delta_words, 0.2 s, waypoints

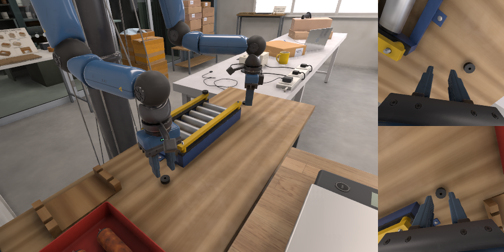R -83 382 418, 0 100 0, -82 0 -57, 34. L 241 382 821, 0 100 0, 24 0 97, 34. Base. Camera 435, -2 52 85, 100 4 0

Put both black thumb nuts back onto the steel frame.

R right 0 cw 1 L right 2 away 27 tipaway 0 B500500500
